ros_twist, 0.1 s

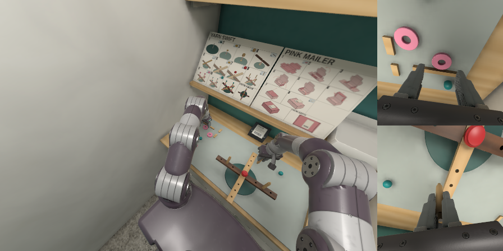R 527 -10 149, 13 7 -99, -51 86 0, 13. L 579 427 65, 30 1 -95, -2 100 0, 57. Base. Camera 0 56 813, 47 46 -75, 70 -72 0

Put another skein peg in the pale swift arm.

right_twist: {linear: {x: -0.006, y: 0.092, z: -0.021}, angular: {x: 0.00, y: 0.00, z: 0.00}}
right_gripper: {position: 0.000}
left_twist: {linear: {x: 0.000, y: 0.000, z: 0.000}, angular: {x: 0.00, y: 0.00, z: 0.00}}
left_gripper: {position: 0.057}
cmd_vel: {linear: {x: 0.000, y: 0.000}, angular: {z: 0.00}}
